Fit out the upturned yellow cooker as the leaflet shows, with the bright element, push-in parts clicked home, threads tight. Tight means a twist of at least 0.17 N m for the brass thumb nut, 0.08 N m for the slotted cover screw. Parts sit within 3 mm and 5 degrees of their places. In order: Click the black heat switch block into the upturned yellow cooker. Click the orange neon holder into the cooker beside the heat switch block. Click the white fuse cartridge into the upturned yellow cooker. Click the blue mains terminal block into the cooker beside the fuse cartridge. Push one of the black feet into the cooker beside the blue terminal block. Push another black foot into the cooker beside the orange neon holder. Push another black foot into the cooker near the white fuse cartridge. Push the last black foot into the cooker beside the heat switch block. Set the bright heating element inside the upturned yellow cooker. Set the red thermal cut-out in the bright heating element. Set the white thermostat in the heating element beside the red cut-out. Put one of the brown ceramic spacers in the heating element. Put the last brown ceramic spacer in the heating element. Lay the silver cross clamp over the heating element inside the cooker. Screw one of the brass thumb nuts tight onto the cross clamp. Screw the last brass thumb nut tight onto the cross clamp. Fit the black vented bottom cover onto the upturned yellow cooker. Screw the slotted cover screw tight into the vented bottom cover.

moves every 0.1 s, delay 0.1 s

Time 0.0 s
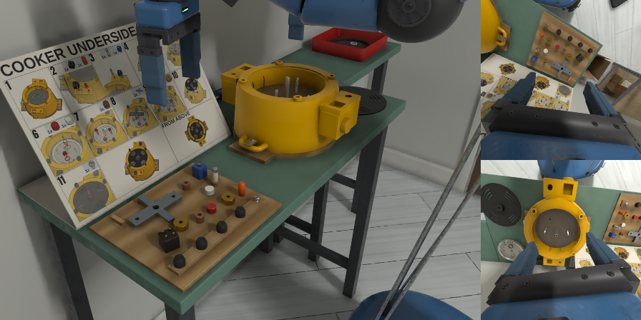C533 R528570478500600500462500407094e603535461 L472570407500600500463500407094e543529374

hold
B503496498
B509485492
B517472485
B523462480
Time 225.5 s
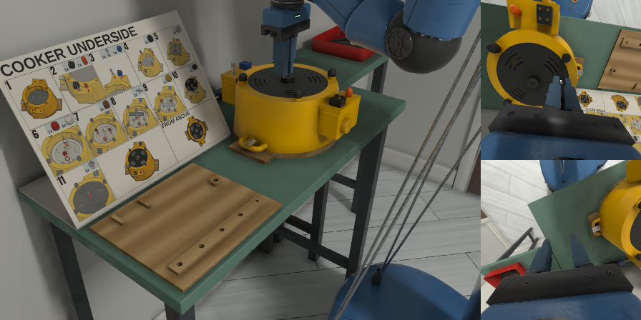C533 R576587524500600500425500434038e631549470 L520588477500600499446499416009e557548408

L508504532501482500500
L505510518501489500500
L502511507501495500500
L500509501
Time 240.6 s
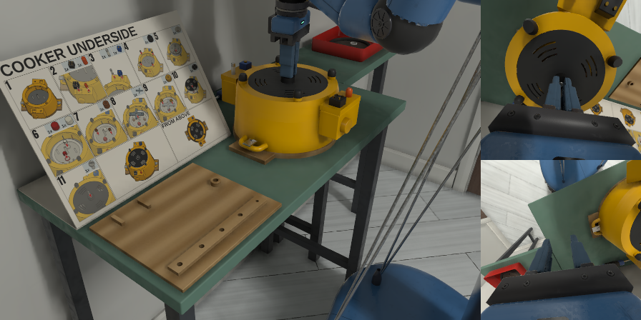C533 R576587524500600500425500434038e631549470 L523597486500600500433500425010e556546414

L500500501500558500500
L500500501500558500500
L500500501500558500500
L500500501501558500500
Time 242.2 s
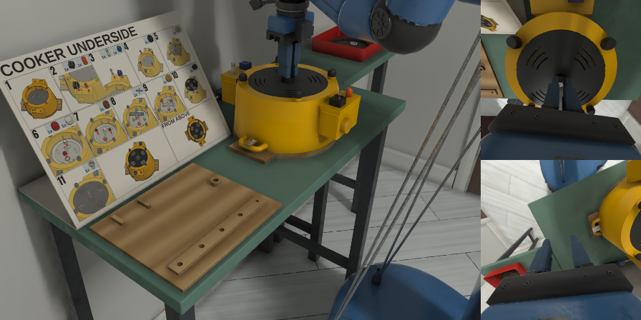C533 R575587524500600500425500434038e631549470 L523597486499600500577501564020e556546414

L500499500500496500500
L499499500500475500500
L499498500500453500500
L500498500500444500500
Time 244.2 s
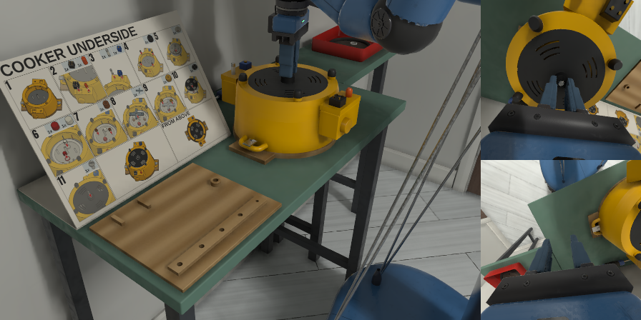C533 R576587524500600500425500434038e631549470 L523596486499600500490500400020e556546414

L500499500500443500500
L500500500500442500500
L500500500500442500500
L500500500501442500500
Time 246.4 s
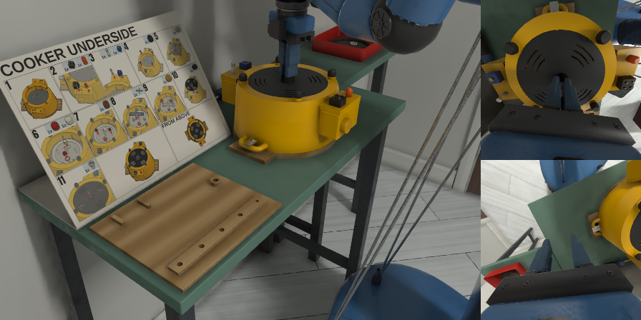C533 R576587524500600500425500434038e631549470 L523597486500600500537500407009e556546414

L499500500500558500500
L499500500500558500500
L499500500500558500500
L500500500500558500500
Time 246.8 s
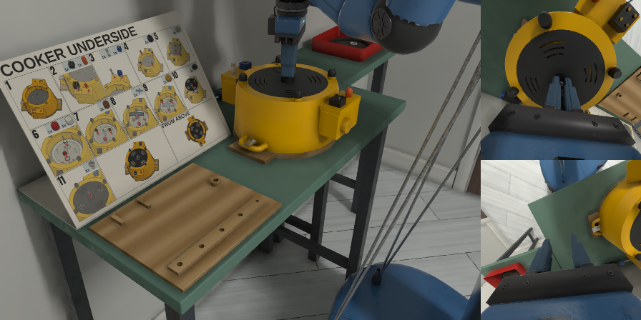C533 R576587524500600500425500434038e631549470 L523597486500600500452500412009e556546414

L500500501500558500500
L500500501500558500500
L500500501500558500500
L500500501500558500500
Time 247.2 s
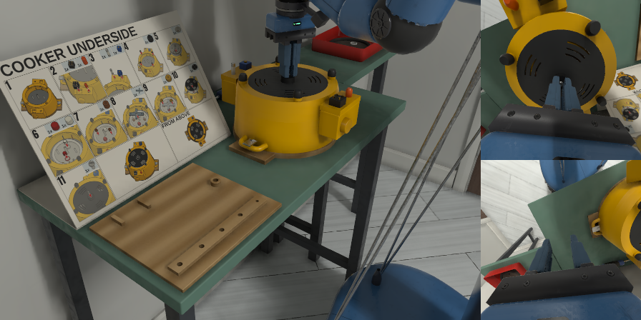C533 R575587524500600500425500434038e631549470 L523597486500600500402500482009e556546414

L500500501500558500500
L500500501501558500500
L500500501501558500500
L500500501500558500500
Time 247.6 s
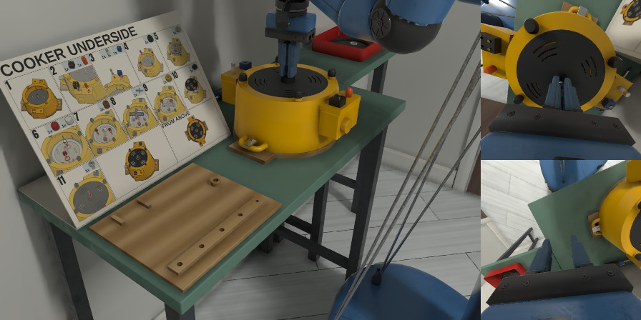C533 R575587524500600500425500434038e631549470 L523597486500600500424500565009e556546414

L500500501500558500500
L500500501500558500500
L500500500500558500500
L501500500500558500500
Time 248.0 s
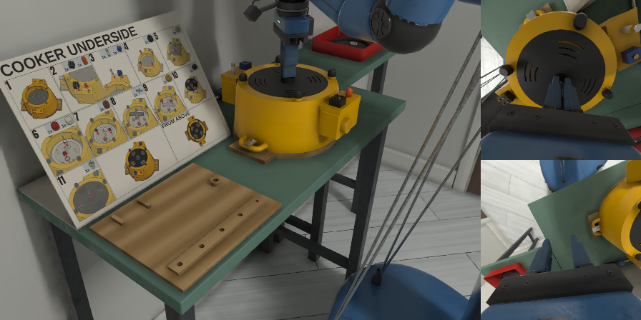C533 R576587524500600500425500434038e631549470 L523597486500600500503500600009e556546414

L501500500500558500500
L501500500500554500510
L500500500500533500500
L500500500500512499500
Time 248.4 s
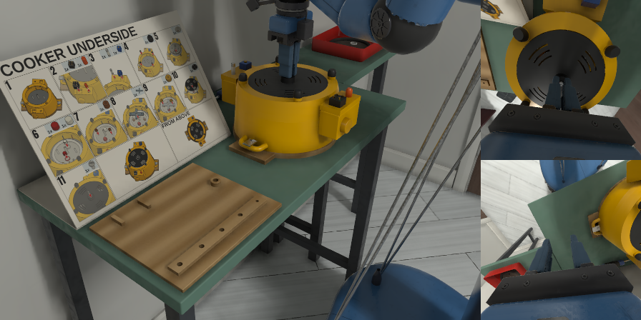C533 R575587524500600500425500434038e631549470 L523597486499600500575501567009e556546414

hold
hold
L500500500
L500500500500495500500
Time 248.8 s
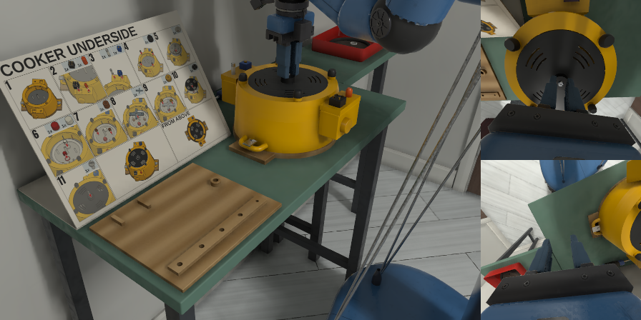C533 R576587524500600500425500434038e631549470 L523597486500600500578500563019e556546414

L500499500500476500500
L500498500500456500500
L500498500500447500500
L500499500500445500500
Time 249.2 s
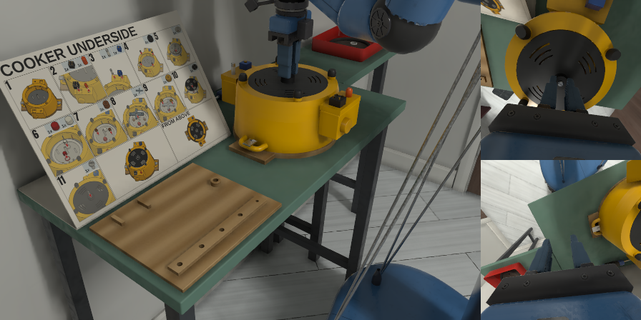C533 R576587524500600500425500434038e631549470 L523596486500600500542500591019e556546414

L500500499500445500500
L500500499500445500500
L501500500500445500500
L501499500500445500500
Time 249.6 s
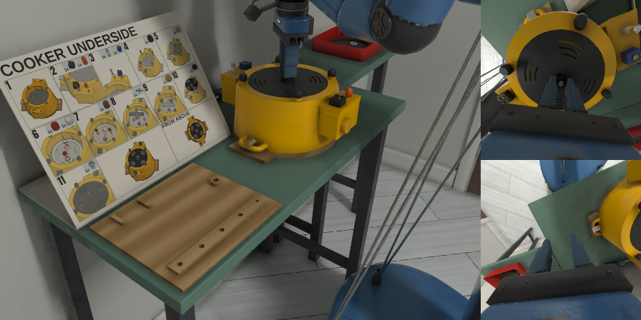C533 R575587524500600500425500434038e631549470 L523596486500600500459500591019e556546414

L500499500500445500500
L500500500499444500500
L500500500499445500500
L500500500500445500500
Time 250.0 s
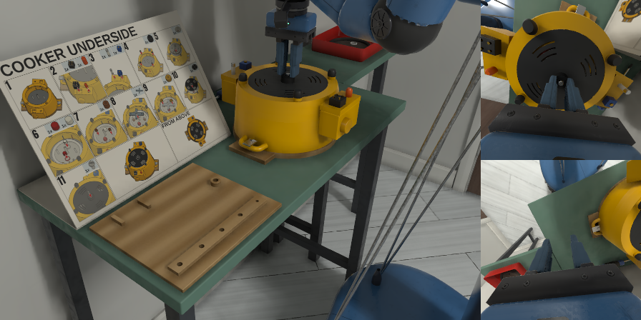C533 R576587524500600500425500434038e631549470 L523596486500600500402500520019e556546414

L500500500500445500500
L500500500500445500500
L500499500500445500500
L500500500500445500500
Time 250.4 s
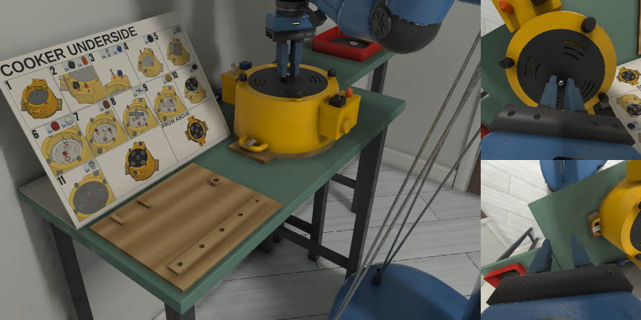C533 R576587524500600500425500434038e631549470 L523596486500600500414500449019e556546414

L500500500500445500500
L500500500500445500500
L500499500500444500500
L500499500500445500500
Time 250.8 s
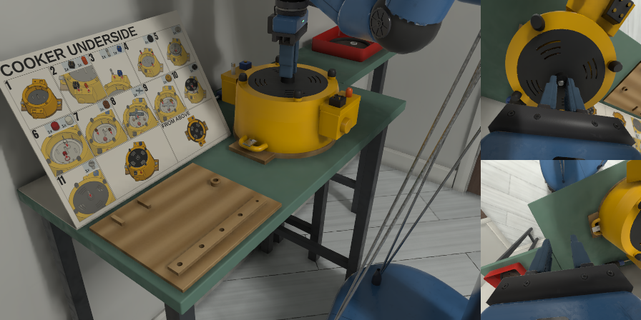C533 R576587524500600500425500434038e631549470 L523596486500600500482500402019e556546414

L500500500500445500500
L500500500500445500500
L500500500500445500500
L500501500500445501500
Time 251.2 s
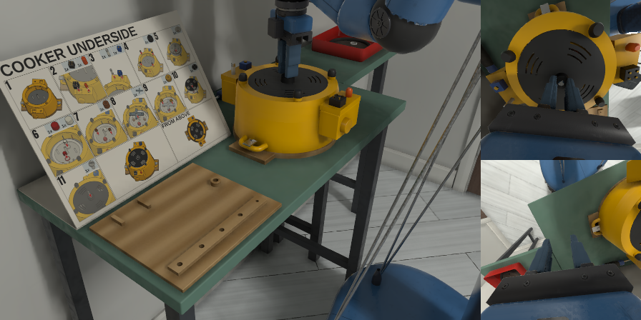C533 R576587524500600500425500434038e631549470 L523596486500600500561500421019e556546414

L500501499500445501500
L501501499500449500481
L500500500500468500500
L500500500500489500500
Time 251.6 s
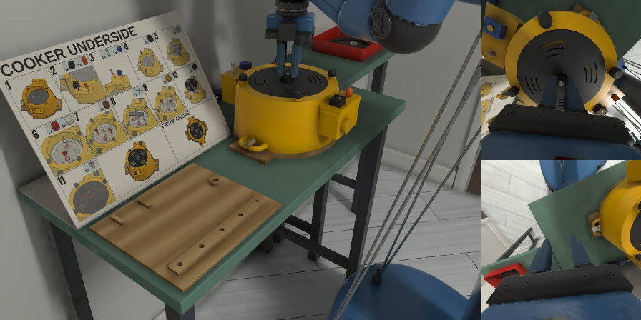C533 R576587524500600500425500434038e631549470 L523597486500600500599500486019e556546414

hold
hold
hold
hold
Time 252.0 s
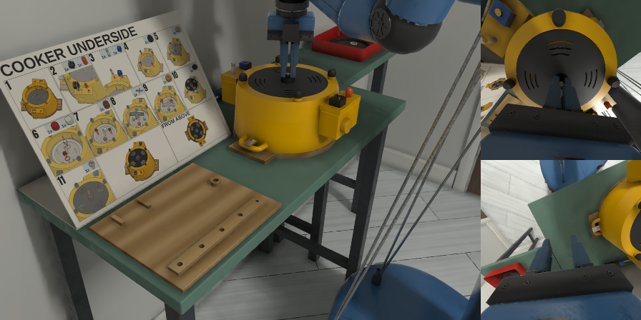C533 R576587524500600500425500434038e631549470 L523597486500600500600500490009e556546414

hold
L500500500500522500500
L500500500500545500500
L500500500500553500500
L500500500500553500500
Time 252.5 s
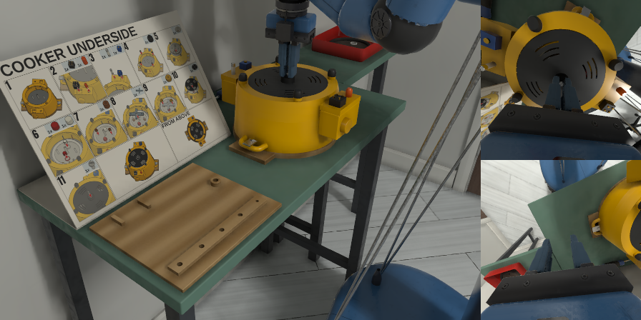C533 R576587524500600500425500434038e631549470 L523597486500600500580500440009e556546414

L500500500500553500500
L500500500500553500500
L500500500500553500500
L500500500500553500500
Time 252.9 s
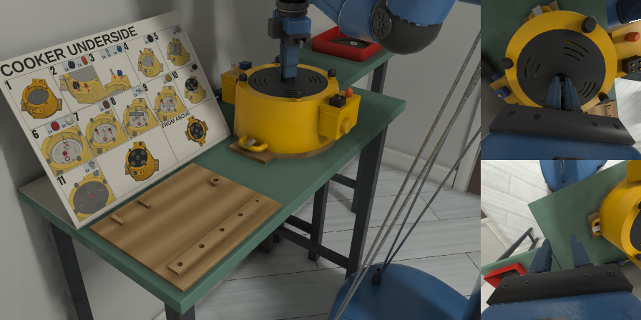C533 R576587524500600500425500434038e631549470 L523597486499600500512500401009e556546414

L500500500500553500500
L500500500500553500500
L500500500500553500500
L500500500500553500500
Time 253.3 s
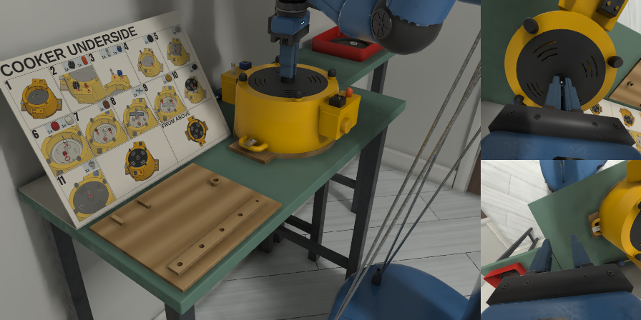C533 R576587524500600500425500434038e631549470 L523597486500600500436500423009e556546414

L500500500500553500500
L500500500500554500500
L500500500500554500500
L500500500500553500500
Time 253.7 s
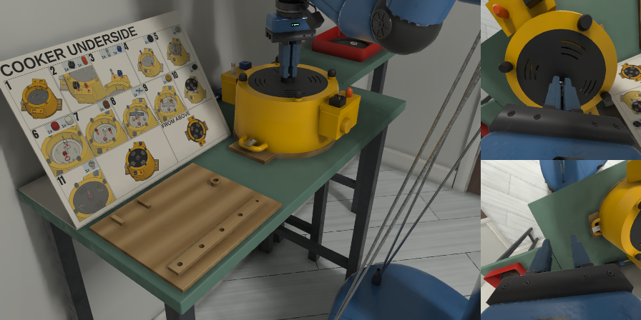C533 R576587524500600500425500434038e631549470 L523597486500600500400500495009e556546414

L500500500500553500500
L500500500500551500500
L500500500500545500500
L500500500500538500500
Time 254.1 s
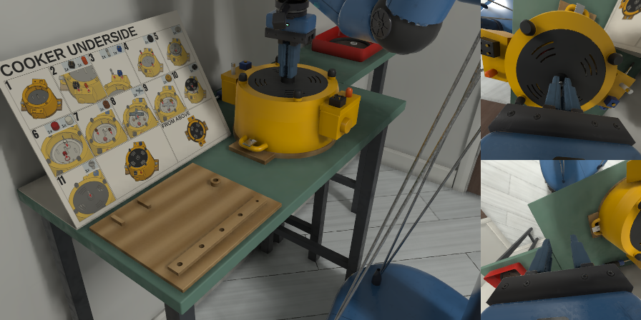C533 R576587524500600500425500434038e631549470 L523597486500600500429500570009e556546414

L500500500500534500500
L500500500500533500500
L500500500500533500500
L500500500500533500500
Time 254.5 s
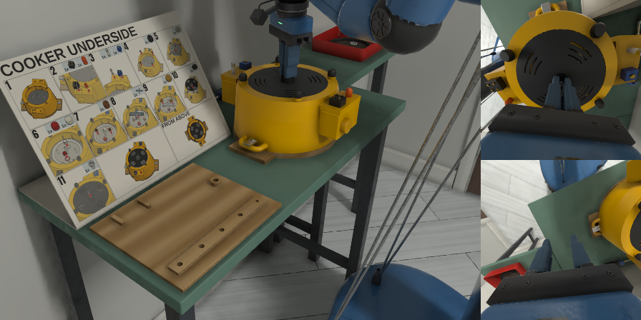C533 R576587524500600500425500434038e631549470 L523597486500600500466500594009e556546414

L500500500500534500500
L500500500500534500500
L500500500500534500500
L500500500500534500500
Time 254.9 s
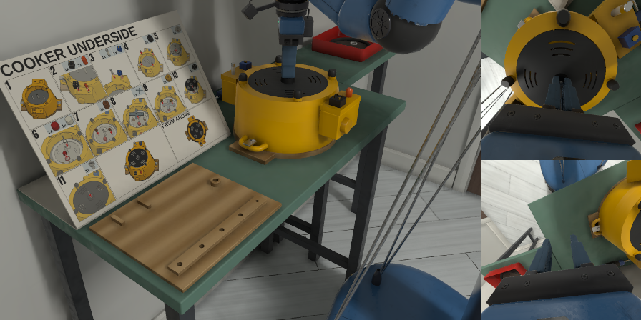C533 R576587524500600500425500434038e631549470 L523597486500600500517500599010e556546414

L500500500501534500500
L500500500501533500500
L500500500500534500500
L500500500500532500500
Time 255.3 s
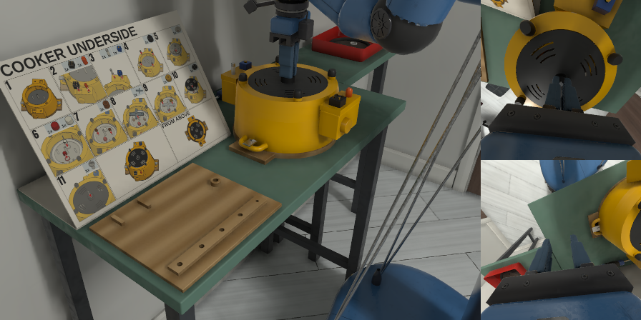C533 R576587524500600500425500434038e631549470 L523597486500600500563500578010e556546414

L500500500500520500500
hold
hold
hold
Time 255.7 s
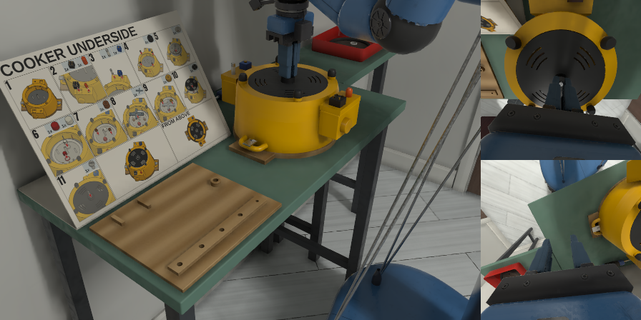C533 R576587524500600500425500434038e631549470 L523597486500600500575500566009e556546414

L500500500500500500510
hold
hold
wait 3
L500498500
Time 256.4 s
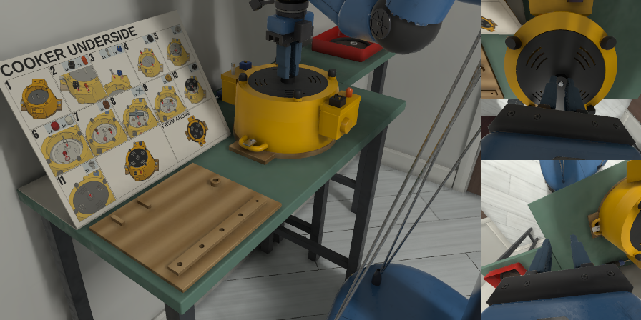C533 R576587524500600500425500434038e631549470 L523597486500600500575500566019e556546414

L499489497
L497479493500498500500
L495480487500488500500
L493486481500476500500
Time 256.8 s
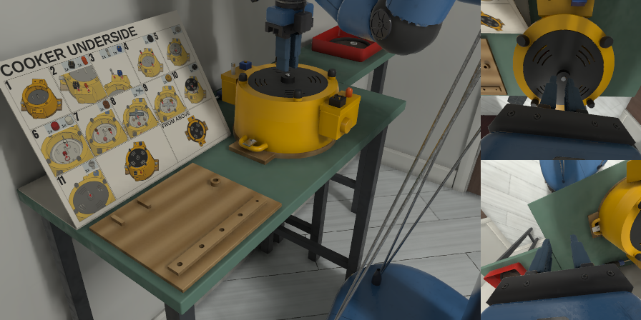C533 R576587524500600500425500434038e631549470 L521590483500600500570500572019e556547412

L491492476500470500500
L489497473499469500500
L488499472499469500500
L488500471500468500500
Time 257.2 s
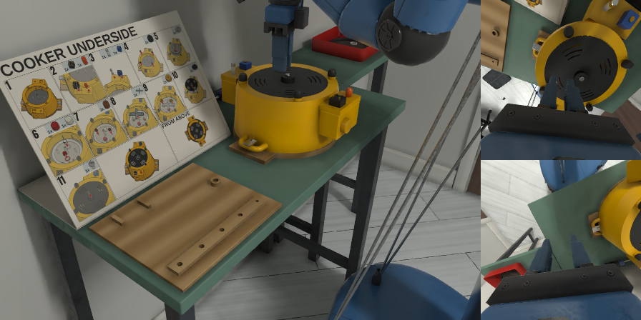C533 R576587524500600500425500434038e631549470 L517588472500600500530500596019e557549405

L489500471500468500500
L489499471499469500500
L489499471499469500500
L488499472500468500500
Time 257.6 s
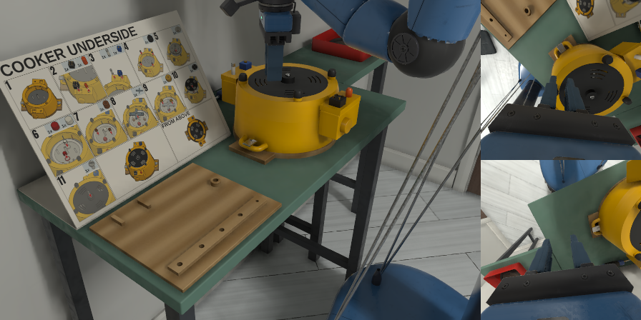C533 R576587524500600500425500434038e631549470 L512588459500600500481500598019e560550398

L488500471500468500500
L488500471499469500500
L488499471499468501500
L489499471500468501500
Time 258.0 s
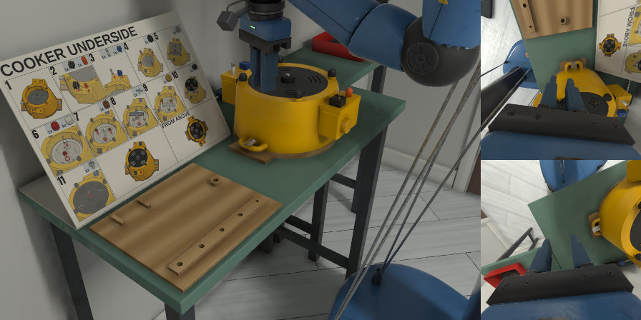C533 R575587524500600500425500434038e631549470 L506588446500600500436500577019e562551393

L489499471500469500500
L488499472500469500500
L489500472499469500500
L489500474499471500500
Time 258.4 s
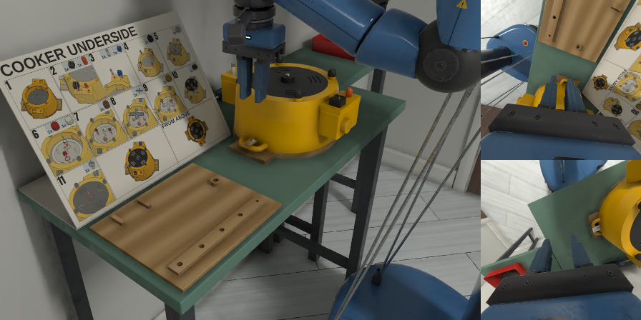C533 R576587524500600500425500434038e631549470 L501587433500600500408500538019e565551390

L491499479500477500500
L494499485500484500500
L498500492499492500500
L500500498
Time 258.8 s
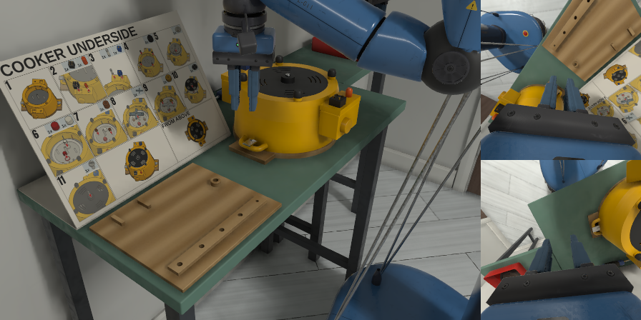C533 R575587524500600500425500434038e631549470 L498587426500600500401500513019e565551389

L500500501500500500500
hold
hold
hold
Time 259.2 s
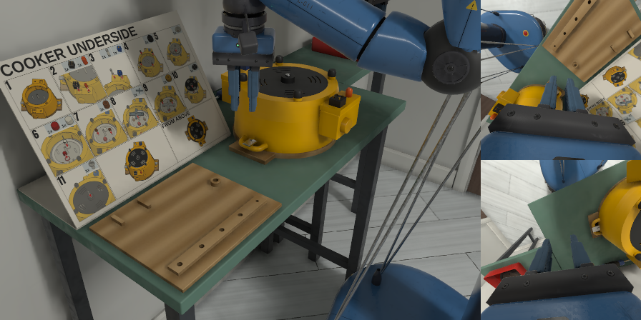C533 R576587524500600500425500434038e631549470 L498587426500600500401500513019e565551389

hold
hold
hold
hold
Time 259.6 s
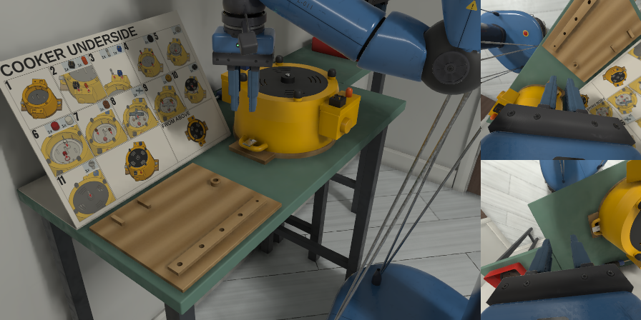C533 R576587524500600500425500434038e631549470 L498587426500600500401500513019e565551389

hold
hold
hold
hold
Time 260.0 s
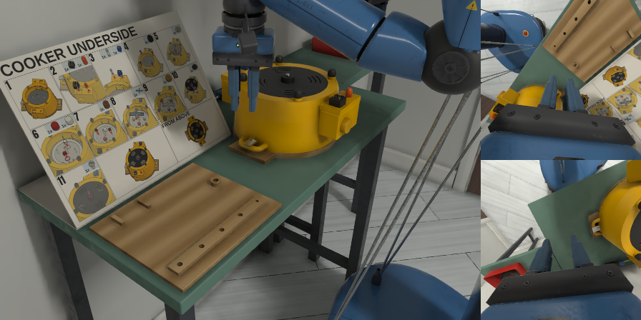C533 R576587524500600500425500434038e631549470 L498587426500600500401500513019e565551389

done
